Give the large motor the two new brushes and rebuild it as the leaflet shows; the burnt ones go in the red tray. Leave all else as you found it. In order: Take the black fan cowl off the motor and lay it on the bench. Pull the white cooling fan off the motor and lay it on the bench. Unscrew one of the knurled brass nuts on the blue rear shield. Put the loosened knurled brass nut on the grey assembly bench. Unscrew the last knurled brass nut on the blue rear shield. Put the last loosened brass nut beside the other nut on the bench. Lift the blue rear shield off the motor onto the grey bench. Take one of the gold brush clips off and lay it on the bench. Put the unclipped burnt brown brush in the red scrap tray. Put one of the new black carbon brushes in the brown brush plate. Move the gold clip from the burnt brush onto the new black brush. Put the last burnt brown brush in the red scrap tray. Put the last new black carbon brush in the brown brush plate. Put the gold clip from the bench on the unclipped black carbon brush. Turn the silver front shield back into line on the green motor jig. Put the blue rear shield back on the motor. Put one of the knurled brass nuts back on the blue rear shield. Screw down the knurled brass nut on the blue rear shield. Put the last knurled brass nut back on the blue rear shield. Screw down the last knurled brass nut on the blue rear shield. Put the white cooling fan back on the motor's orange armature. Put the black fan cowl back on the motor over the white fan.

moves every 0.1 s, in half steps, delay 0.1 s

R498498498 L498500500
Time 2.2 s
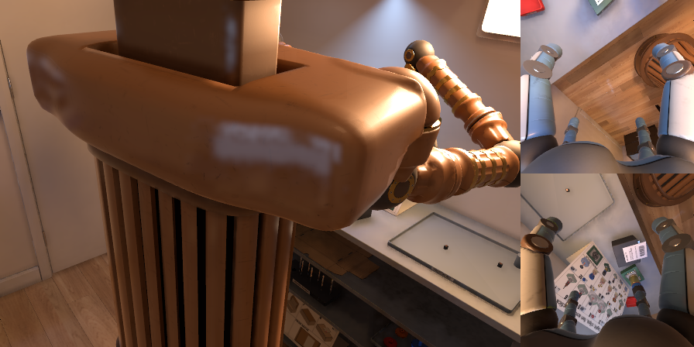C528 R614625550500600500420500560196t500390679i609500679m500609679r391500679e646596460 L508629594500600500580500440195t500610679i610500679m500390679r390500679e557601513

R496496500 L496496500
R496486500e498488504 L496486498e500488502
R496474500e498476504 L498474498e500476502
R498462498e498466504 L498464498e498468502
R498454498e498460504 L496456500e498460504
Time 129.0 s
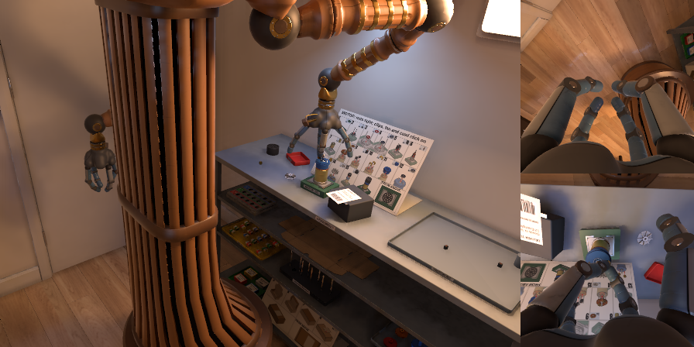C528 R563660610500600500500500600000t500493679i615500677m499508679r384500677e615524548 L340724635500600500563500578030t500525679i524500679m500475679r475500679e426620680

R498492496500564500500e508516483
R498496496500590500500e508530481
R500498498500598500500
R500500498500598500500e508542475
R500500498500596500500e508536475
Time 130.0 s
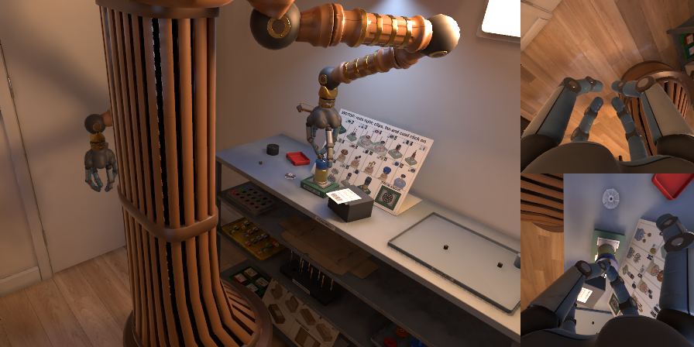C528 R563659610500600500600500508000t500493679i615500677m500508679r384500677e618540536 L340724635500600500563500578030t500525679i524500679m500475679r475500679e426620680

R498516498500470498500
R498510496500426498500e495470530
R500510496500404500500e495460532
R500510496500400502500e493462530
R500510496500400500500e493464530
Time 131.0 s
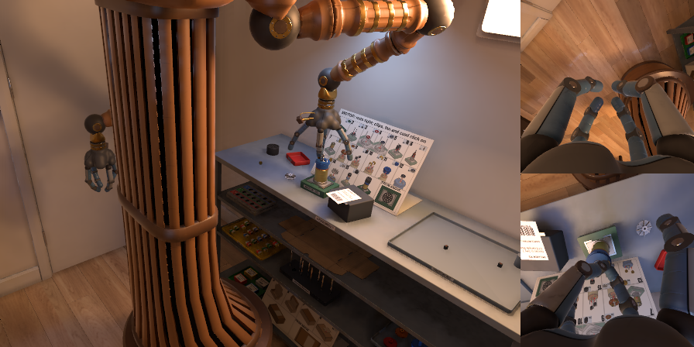C528 R563660610500600500521500598000t500494679i615500677m499508679r384500677e615525547 L340724635500600500563500578030t500525679i524500679m500475679r475500679e426620680

R500490496
R500490496500496500500
hold
hold
hold
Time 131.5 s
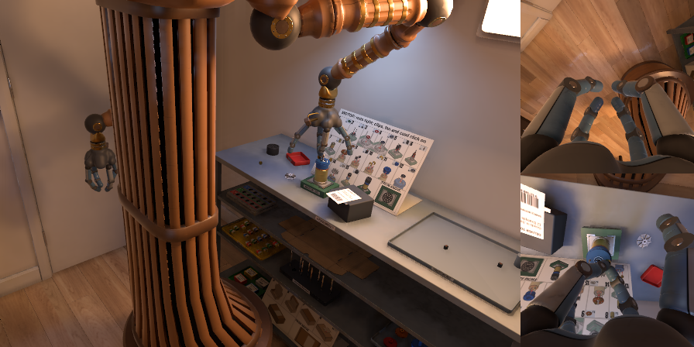C528 R563659610500600500496500600000t500493679i615500677m499508679r384500677e614521549 L340724635500600500563500578030t500525679i524500679m500475679r475500679e426620680

R500498498500542500500
R500498498500582500500e510528479
R500500496500596500500
R500500496500596500500e510534475
R500500496502598500500
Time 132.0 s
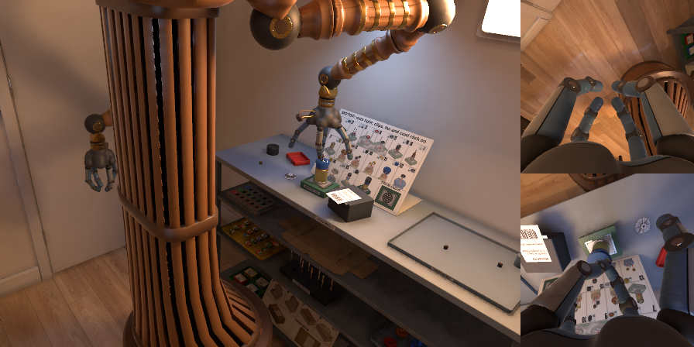C528 R563659610500600500544500590000t500493679i615500677m500508679r384500677e616526545 L340724635500600500563500578030t500525679i524500679m500475679r475500679e426620680

R498500498502598500500e508538473
R498500498500596500500
R500498498500596500500e504542476
R500504496500584500500
R500512496500548498500
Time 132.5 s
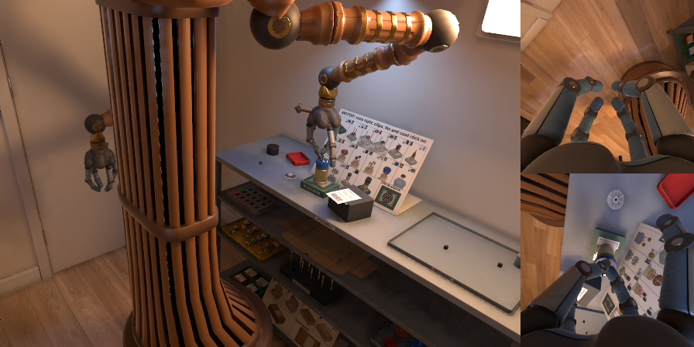C528 R563659610500600500598500518000t500493679i615500677m500508679r384500677e618537537 L340724635500600500563500578030t500525679i524500679m500475679r475500679e426619680

R500518498500502498500e499508508
R498512498502450500500m500487493e496480522
R500510498500414500500e496468528
R500510498500402500500e493466532
R500510496500400500500e491466533
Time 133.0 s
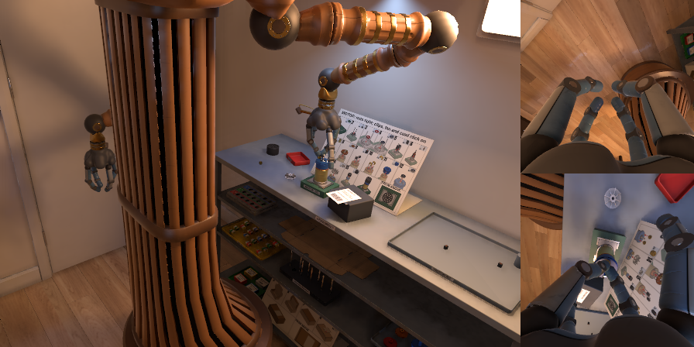C528 R563660610500600500595500531000t500494679i615500677m499508679r384500677e617536539 L340724635500600500563500578030t500525679i524500679m500475679r475500679e426620680

R500510496500400500500e491466531
R500510496500402500500e489466533
R500510496500402500500e489472529
R500510496500400500500e487470533
R500504496498418500500
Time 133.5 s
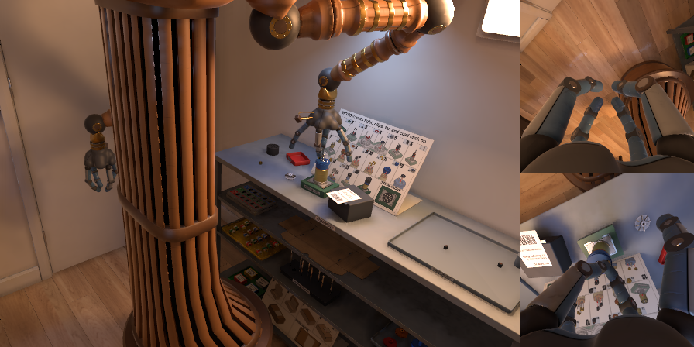C528 R563660610500600501532499595000t500494679i615500677m499508679r384500677e615525547 L340724635500600500563500578030t500525679i524500679m500475679r475500679e426620680

R500494496498458500500
R500490496500508500500
R498490496500556500500m501487492e508514483
R498496496500586500500e510528479
R500498496500596500500e510532477
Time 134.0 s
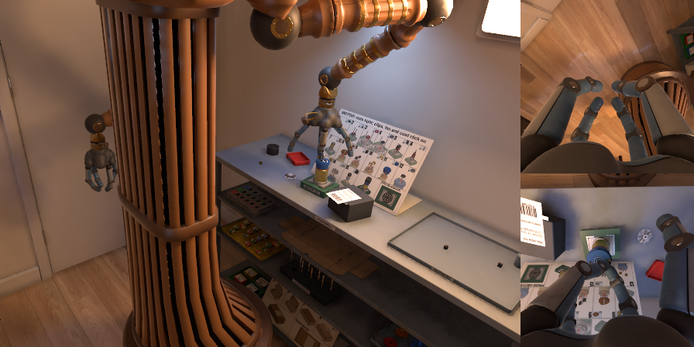C528 R563659610500600500516500599000t500493679i615500677m499508679r384500677e614522548 L340724635500600500563500578030t500525679i524500679m500475679r475500679e426620680

R500498498502598500500
R500500498502598500500e511538471
R498500498500596500500
R500500498500596500500e506538478
R498500498502596500500
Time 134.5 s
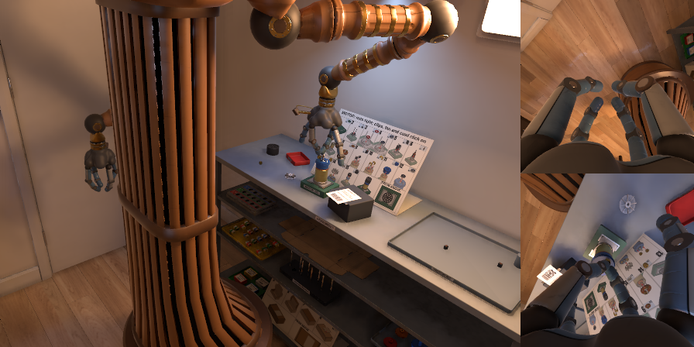C528 R563659610500600500589500546000t500493679i615500677m499508679r384500677e617532541 L340724635500600500563500578030t500525679i524500679m500475679r475500679e426619680

R498506496500570500500e504536482
R500516496500530500500
R500518498500480498500
R498510498500434500500t500507496i501500500m501489494r499500500e496474526
R498510496500408500500t500508495i502500500m501488493r498500499e493464532
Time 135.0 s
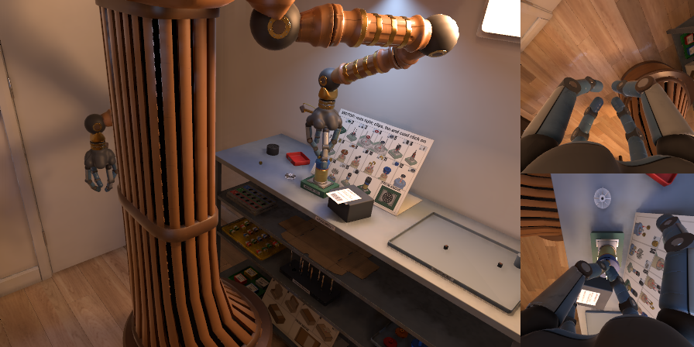C528 R563660610500600500600500505000t500494679i615500677m499508679r384500677e618538538 L340724635500600500563500578030t500525679i524500679m500475679r475500679e426620680

R500510496500400500500t500509495i501500500m501487492r499500500e493462530
R500510496500400500500e491466531
R500510496500400500500i499500500r501500501e489468533
R500510496500400500500i499500500e489470531
R500510496500402500500e487470533
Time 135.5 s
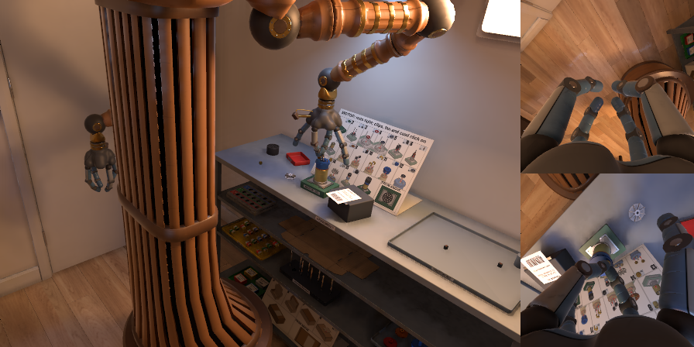C528 R563660610500600500558500581000t500494679i617500677m499508679r383500677e616527546 L340724635500600500563500578030t500525679i524500679m500475679r475500679e426620680

R500508496500404500500r501500500e487474529
R500500496498434500500e493488515
R500492496e503504494
R500490496500526500500e513530471
R498492496502570500500e515540463
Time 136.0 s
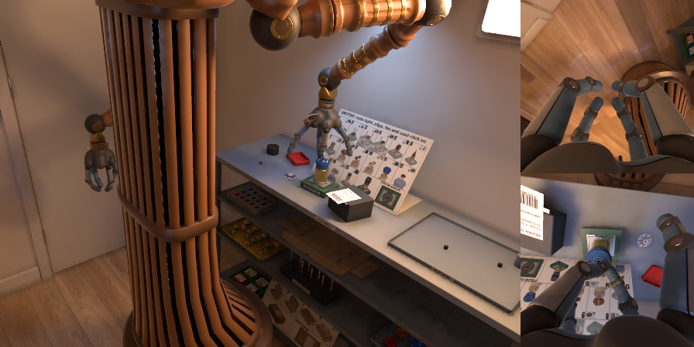C528 R563660610500600500496500600000t500494679i616500677m499508679r385500677e614521550 L340724635500600500563500578030t500525679i524500679m500475679r475500679e426620680

R500496496502590500500e513538467
R500498498500594500500
R498500498500596500500e508542475
R500502498500598500500e508538479
R500500498500598500500
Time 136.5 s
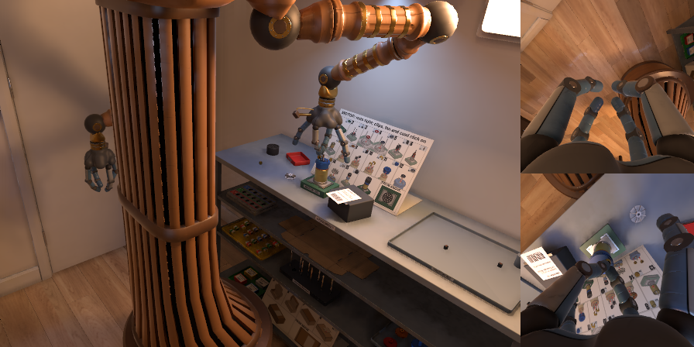C528 R563659610500600500569500572000t500494679i616500677m499508679r384500677e617532541 L340724635500600500563500578030t500525679i524500679m500475679r475500679e426620680

R500500498502596500500e504544472
R500500496502592500500
R498508496500560500500e501532486
R498518496500516498500e497518506
R498514498500464498500e496494520
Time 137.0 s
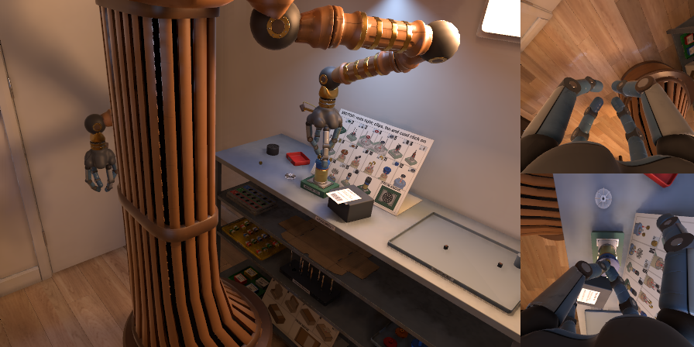C528 R563660610499600500600501498000t500494679i616500677m499508679r384500677e618543534 L340724635500600500563500578030t500525679i524500679m500475679r475500679e426620680

R500510498500424500500e498468524
R500510498500404500500e495462532
R500510498500400500500t500508495e493464534
R500510498500400500500e493468530
R500510496500400502500e491468529
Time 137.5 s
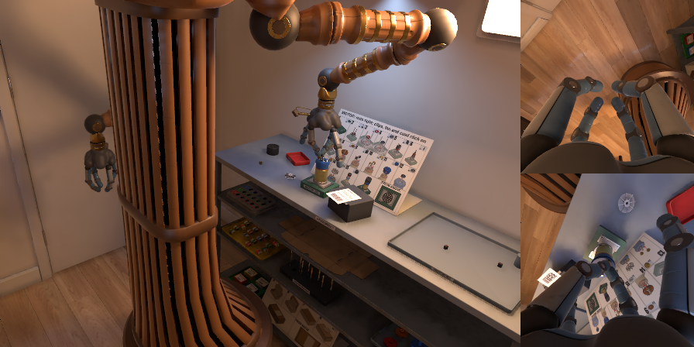C528 R563660610500600500581500559000t500494679i616500677m498508679r384500677e617534540 L340724635500600500563500578030t500525679i524500679m500475679r475500679e426620680

R500510496500400502500e489466533
R500510496500402500500e489470531
R500506496500412500500e490474527
R500498496500446500500
R498490496
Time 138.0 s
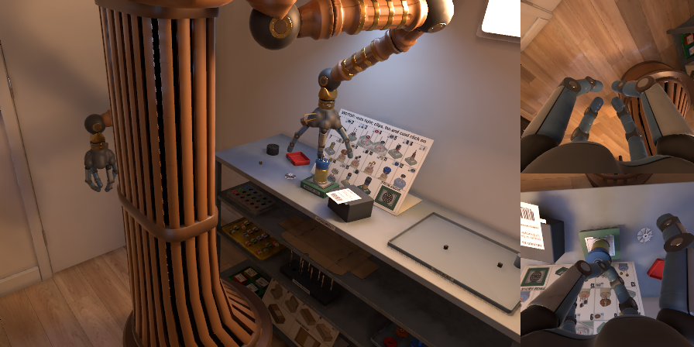C528 R563660610500600500504500600000t500494678i616500677m499508679r384500677e615524548 L340724635500600500563500578030t500525679i524500679m500475679r475500679e426620680

R498488496
hold
hold
hold
R500500498500540500500e503514494
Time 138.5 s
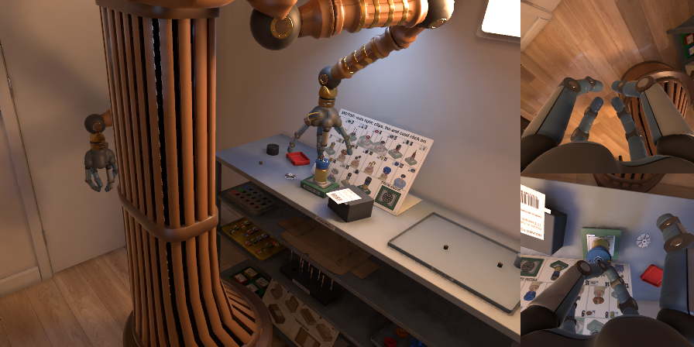C528 R563659610500600500496500600000t500494679i616500677m499508679r384500677e615522548 L340724635500600500563500578030t500525679i524500679m500475679r475500679e426620680

R502500498500582500500
R500500498500596500500e512534473
R500500496500598500500e510534475
R498500496500598500500
R498500498500596500500e508538475
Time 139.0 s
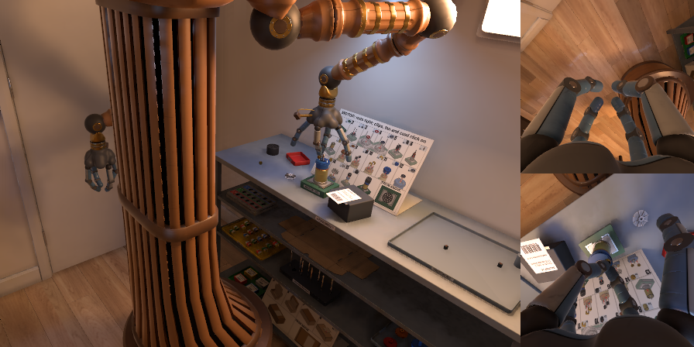C528 R563659610500600500560500580000t500494679i616500677m499508679r384500677e616529543 L340724635500600500563500578030t500525679i524500679m500475679r475500679e426620680

R498498498502596500500
R500500498502596498500e504538478
R500504496500584498500
R500512496500548500500
R500516498500502500500
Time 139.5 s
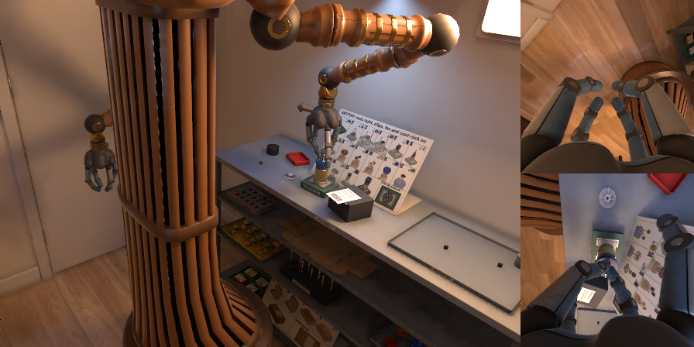C528 R563659610500600500600500504000t500494679i616500677m499508679r384500677e618540536 L340724635500600500563500578030t500525679i524500679m500475679r475500679e426620680

R498512498500450500500t500508496m501488494e496484522
R500510498500416500500m501487493e495466530
R500510496500402500500e495462530
R500510496500400500500t500508495e493466530
R500510496500400500500e491462533
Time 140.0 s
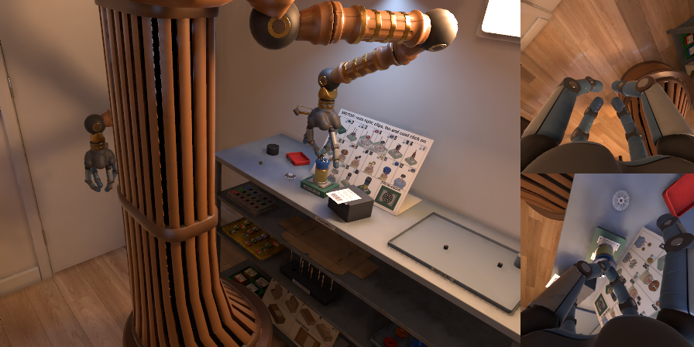C528 R563660610500600500588500548000t500494679i616500677m499508679r384500677e617535540 L340724635500600500563500578030t500525679i524500679m500475679r475500679e426620680

R500510496500400502500e489468533
R500510496500400502500e489472529
R500510496500400500500e487468535
R500504496500420500500
R500494496500460500500
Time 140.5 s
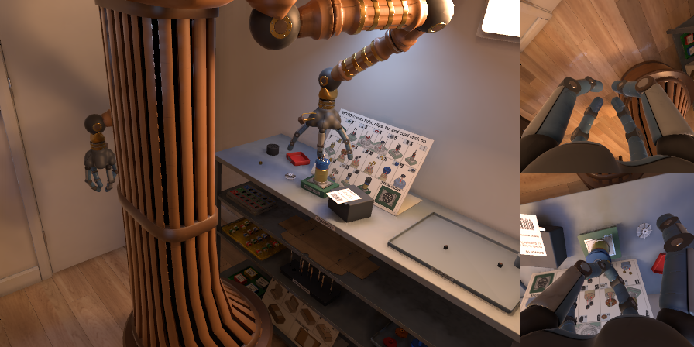C528 R563660610500600500514500599000t500493679i616500677m499508679r384500677e615523548 L340724635500600500563500578030t500525679i524500679m500475679r475500679e426620680

R500488496500506500500
R498490496500556500500e505512486
R498496496500586500500e508526483
R500500496500596500500
R500500498500598500500e510538475
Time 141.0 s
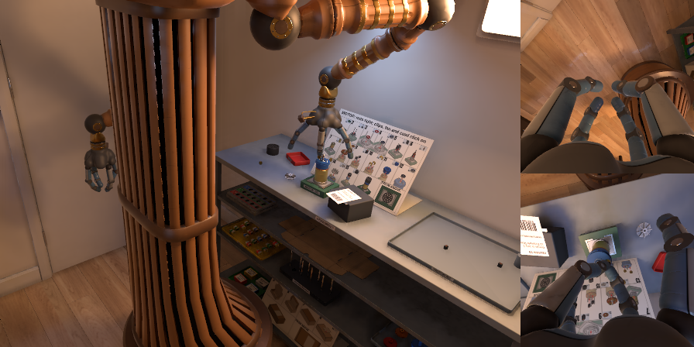C528 R563659610500600500533500594000t500493679i616500677m499508679r384500677e615524546 L340724635500600500563500578030t500525679i524500679m500475679r475500679e426620680

R500500498500598500500
R498498498500596500500e506538478
R498500496500596500500
R500500496500596498500e506540474
R500506496502572498500
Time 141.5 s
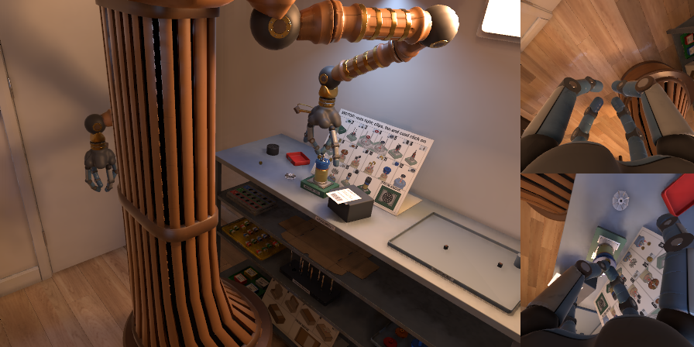C528 R563659610499600500596501529000t500493679i616500677m499508679r384500677e617535539 L340724635500600500563500578030t500525679i524500679m500475679r475500679e426620680

R498516498
R498516498500480500500e497502514
R498510498500434500500e496472526
R498510498500408500500e495464532
R498510498500400500500e493464532
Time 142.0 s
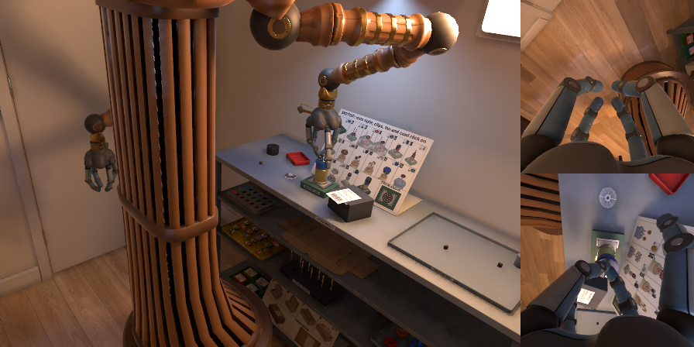C528 R563660610500600500598500520000t500493679i616500677m499508679r384500677e617536539 L340724635500600500563500578030t500525679i524500679m500475679r475500679e426619680

R500510496500400500500e491466531
R500510496500400502500e489470531
R500510496500400502500e489470529
R500510496500400500500e487472533
R498508496500404500500e487476531
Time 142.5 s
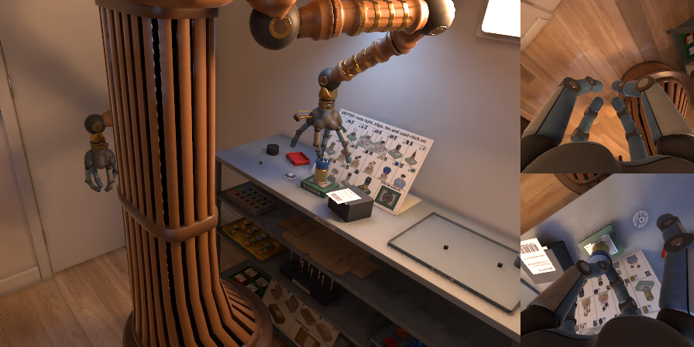C528 R563660610500600500542500591000t500493679i616500677m499508679r384500677e615525546 L340724635500600500563500578030t500525679i524500679m500475679r475500679e426620680

R498500496498436500500e492488517
R500492496e503502494
R500488496500524500500e513528471
R498492496502566500500e515540463
R498498496502586500500e511542471
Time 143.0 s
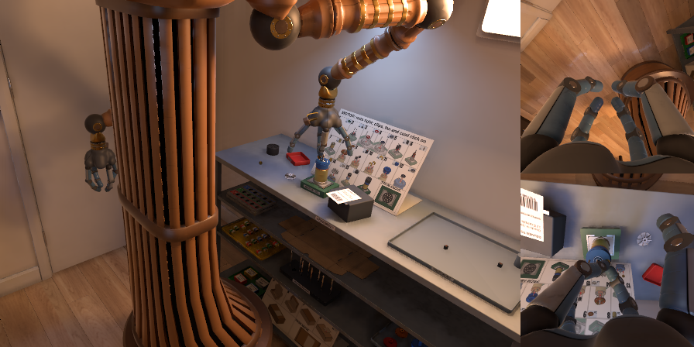C528 R563659610500600500505501600000t500493679i616500677m499508679r384500677e615524547 L340724635500600500563500578030t500525679i524500679m500475679r475500679e426620680

R500500496500592500500
R500500498500596500500e508536475
R500500498500598500500
R500500498500598500500e504540478
R500500498500596500500
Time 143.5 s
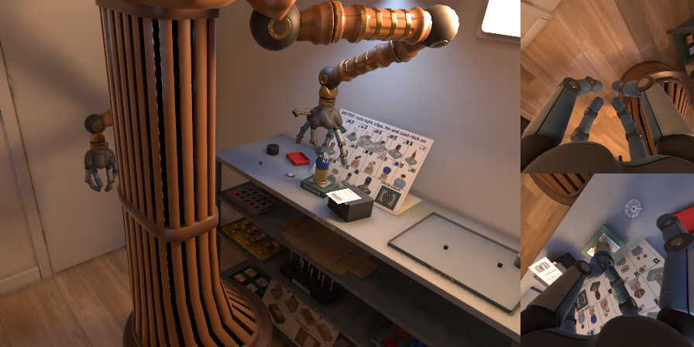C528 R563659610500600500581500559000t500493679i616500677m499508679r384500677e618535539 L340724635500600500563500578030t500525679i524500679m500475679r475500679e426620680

R498500498500594498500e504542476
R498508496502564498500
R498518496502520500500
R498516498500470500500e499496512
R498510498500426500500e498468528
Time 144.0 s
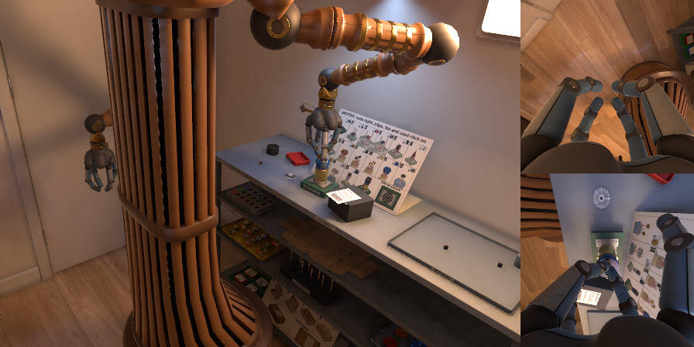C528 R563660610500600500600500498000t500493679i616500677m499508679r384500677e618544534 L340724635500600500563500578030t500525679i524500679m500475679r475500679e426620680

R498510498500404500500e495462534
R498510498500400500500e495460532
R500510496500400500500e493462532
R500510496500402500500e491464533
R498510496500402500500
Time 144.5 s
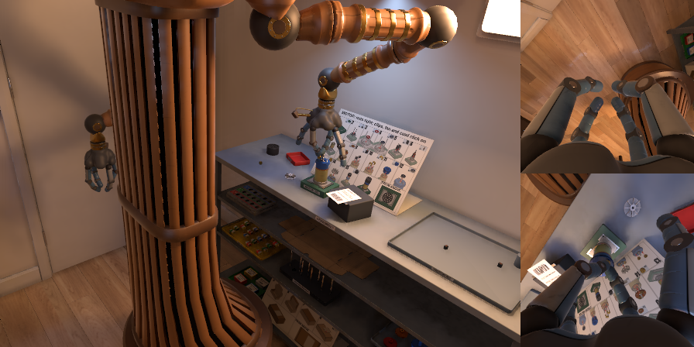C528 R563660610500600501570499572000t500493679i616500677m499508679r384500677e617533541 L340724635500600500563500578030t500525679i524500679m500475679r475500679e426620680

R500510496498400502500
R500508496498406502500e489472529
R500498496500442500500e492472519
R498490496
R498490496500496500500
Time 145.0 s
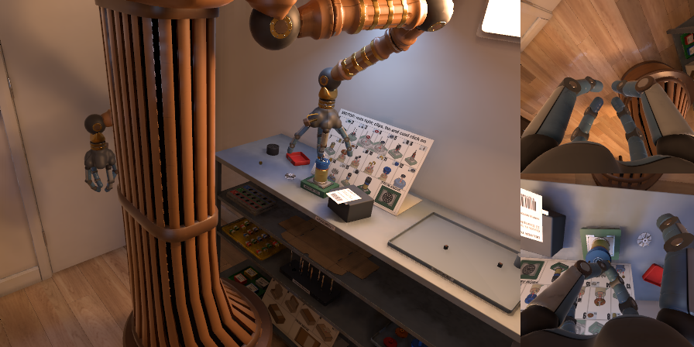C528 R563660610500600500497500600000t500493679i616500677m499508679r384500677e615523548 L340724635500600500563500578030t500525679i524500679m500475679r475500679e426620680

hold
hold
hold
R500498498500542500500
R500498498500584500500e510530477
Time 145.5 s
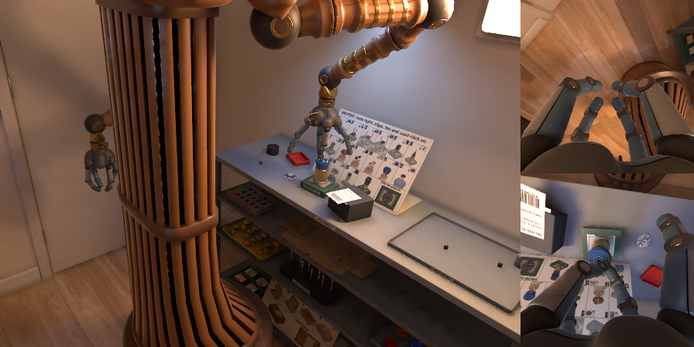C528 R563659610500600500495500600000t500493679i616500677m499508679r384500677e615522548 L340724635500600500563500578030t500525679i524500679m500475679r475500679e426620680

R500500496500596500500
R500500496500596500500e508536477
R498500498502598500500
R498500498502598498500e508538475
R500500498500596500500
